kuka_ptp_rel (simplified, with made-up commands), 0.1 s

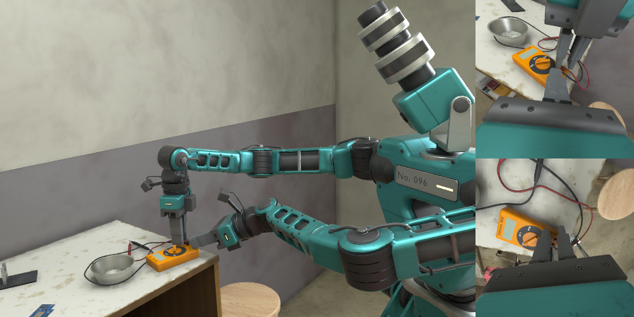R joints 81 50 -67 76 -101 103 58, 531 -355 37, 2 -1 -100, -58 -81 0, 16. L joints 76 -19 -92 68 -166 51 74, 502 -307 40, 72 -58 -38, -63 -78 0, 0. Torso joints 11. Camera 717 588 439, -35 -91 -21, -93 36 -6

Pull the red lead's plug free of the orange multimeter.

R: PTP_REL {A1 -0.14, A2 -0.04, A3 0.06, A4 0.15, A5 0.35, A6 0.13, A7 0.29}
L: GRIP(0.4)
